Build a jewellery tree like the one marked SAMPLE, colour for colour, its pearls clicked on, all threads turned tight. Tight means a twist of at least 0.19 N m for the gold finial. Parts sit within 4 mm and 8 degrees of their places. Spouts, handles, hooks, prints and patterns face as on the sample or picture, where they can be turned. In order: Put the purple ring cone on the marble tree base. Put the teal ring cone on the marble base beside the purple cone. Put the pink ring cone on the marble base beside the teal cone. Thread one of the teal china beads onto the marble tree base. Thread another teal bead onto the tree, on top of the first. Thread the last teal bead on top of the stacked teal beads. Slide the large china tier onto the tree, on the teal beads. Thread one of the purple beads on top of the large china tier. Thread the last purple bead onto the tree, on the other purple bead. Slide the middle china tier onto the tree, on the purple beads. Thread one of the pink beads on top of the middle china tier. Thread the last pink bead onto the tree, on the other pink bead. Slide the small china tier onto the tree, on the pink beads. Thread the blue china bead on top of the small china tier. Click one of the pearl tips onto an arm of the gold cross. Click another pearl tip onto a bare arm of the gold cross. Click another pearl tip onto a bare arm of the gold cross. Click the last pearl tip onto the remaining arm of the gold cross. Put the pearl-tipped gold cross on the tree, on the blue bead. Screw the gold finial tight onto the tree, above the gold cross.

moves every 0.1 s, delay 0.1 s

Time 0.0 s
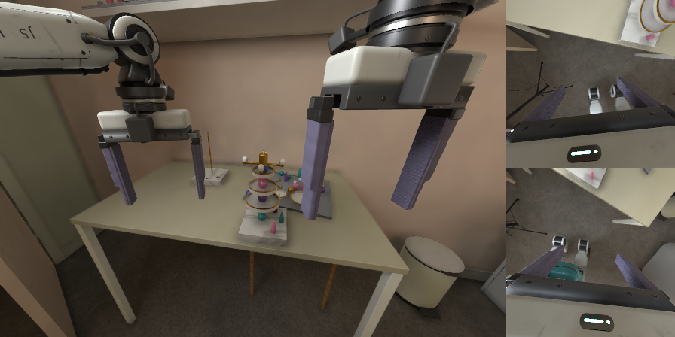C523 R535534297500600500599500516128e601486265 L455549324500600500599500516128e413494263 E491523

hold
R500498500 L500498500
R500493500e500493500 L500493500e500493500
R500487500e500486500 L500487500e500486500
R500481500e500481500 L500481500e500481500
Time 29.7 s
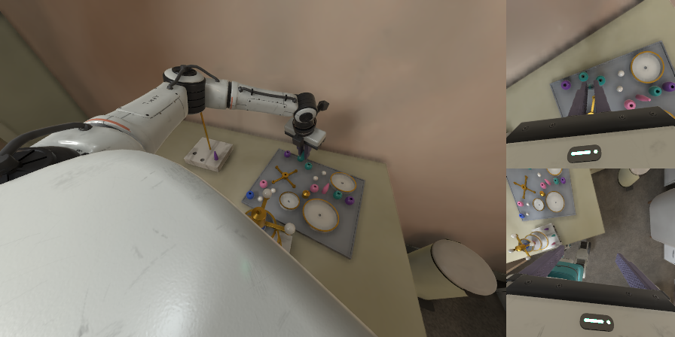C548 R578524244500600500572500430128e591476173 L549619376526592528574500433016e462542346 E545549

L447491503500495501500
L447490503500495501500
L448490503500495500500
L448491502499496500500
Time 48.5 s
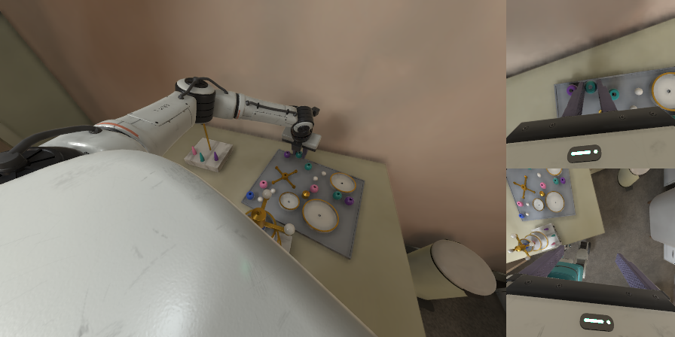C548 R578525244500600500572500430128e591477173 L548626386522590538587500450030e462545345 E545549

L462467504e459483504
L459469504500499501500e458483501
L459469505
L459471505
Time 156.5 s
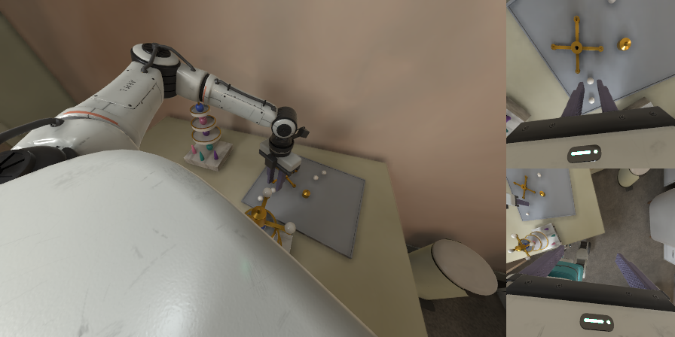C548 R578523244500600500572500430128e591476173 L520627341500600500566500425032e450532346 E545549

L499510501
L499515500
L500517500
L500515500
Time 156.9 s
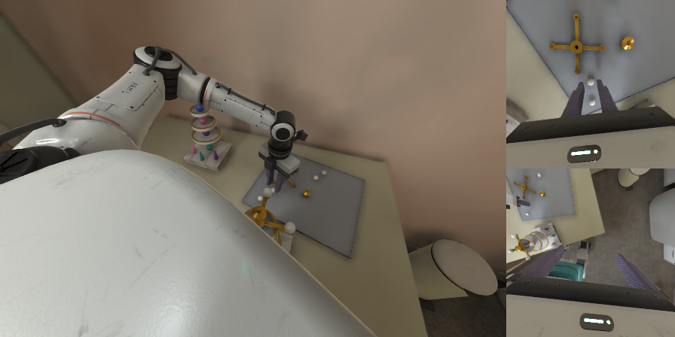C548 R578523244500600500572500430128e591476173 L519630341500600500566500425032e450534346 E545549

L500511500500500500468
L500506500
L500503500
hold
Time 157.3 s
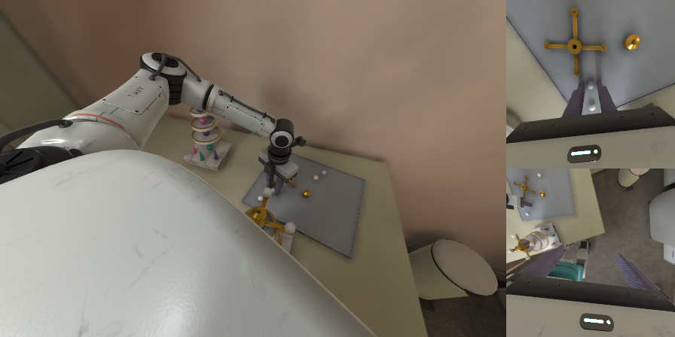C548 R578523244500600500572500430128e591476173 L519635341500600500566500425019e451536346 E545549

hold
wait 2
L500494500
L500487503500501500500
L501484514500503500500
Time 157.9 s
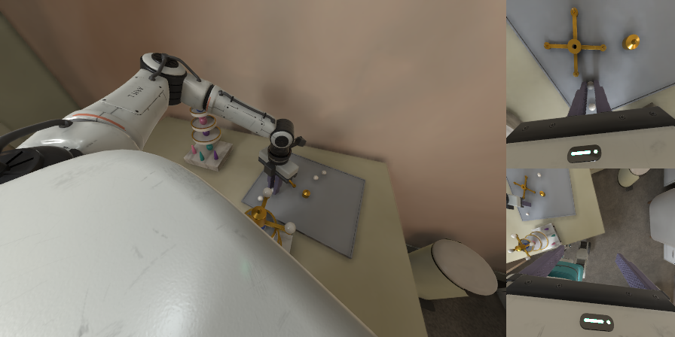C548 R578523244500600500572500430128e591476173 L519634342500600500566500425018e450535346 E545549

L502487524499505500500e498493500
L502493524500504500500e502495500
L501498518501503500500
L501500510
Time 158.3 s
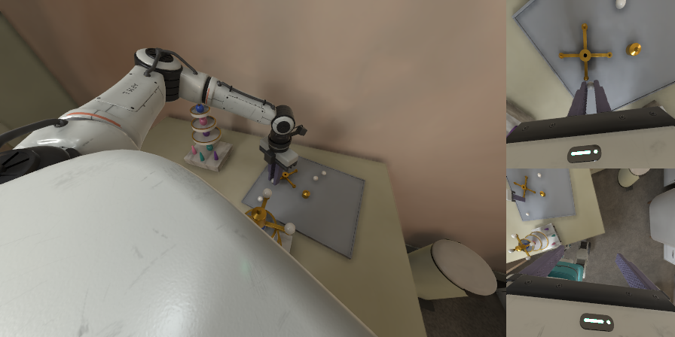C548 R578524244500600500572500430128e591476173 L520630350500600500562499421018e450534346 E545549

hold
hold
hold
L500503500
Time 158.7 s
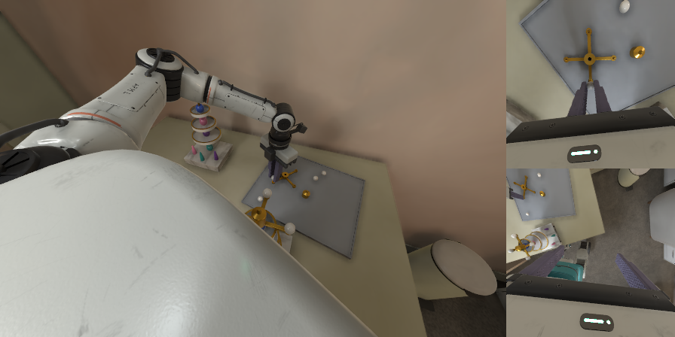C548 R578524244500600500572500430128e591476173 L520630352500600500561500421018e450534346 E545549

L501507501
L501509501
L501509501
L500510500
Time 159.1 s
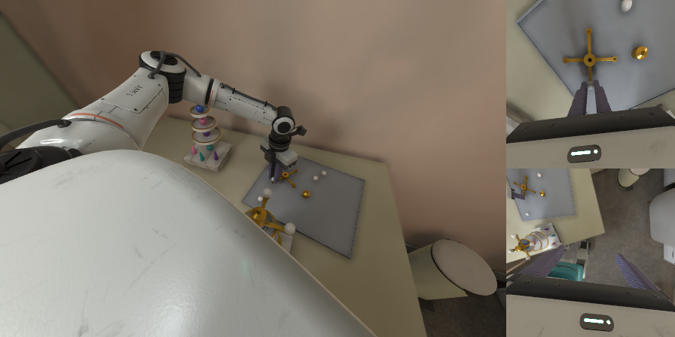C548 R578524244500600500572500430128e591476173 L520633352500600500561500421018e451535346 E545549

L500511500
L500511500
L500510500
L500508500
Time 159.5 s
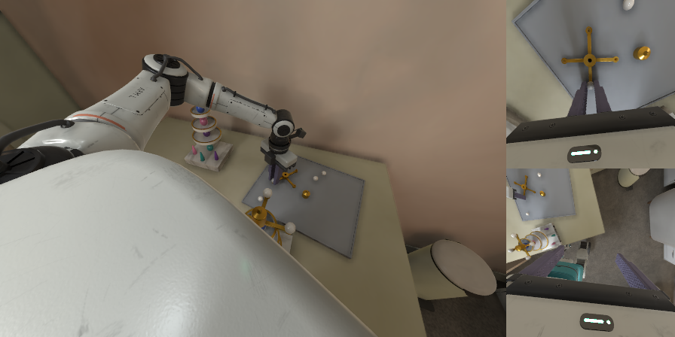C548 R578524245500600500572500430128e591476174 L521635353500600501561500421018e452537347 E545549

L500503500
L500498500
L500494500
L500493500
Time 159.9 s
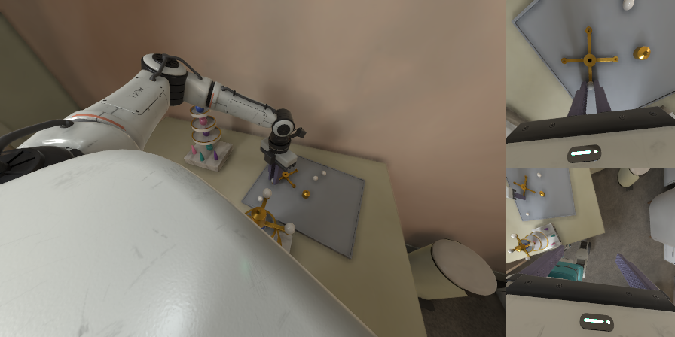C548 R578524244500600500572500430128e591476173 L520634352500600500561500421018e452537346 E545549

hold
hold
hold
L500503500
L500505500500500500510
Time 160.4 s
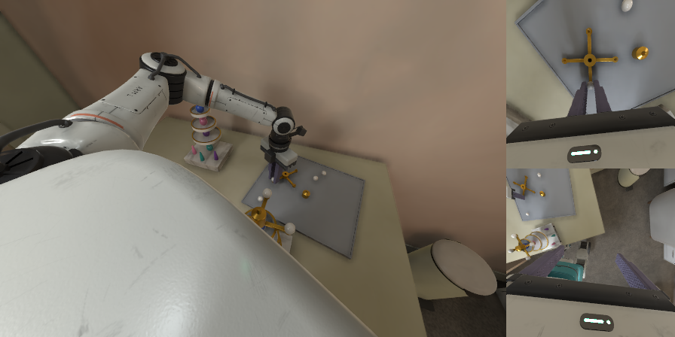C548 R578524244500600500572500430128e591476173 L520633353500600500561500421018e451536346 E545549

L500504500
L500502500
hold
hold
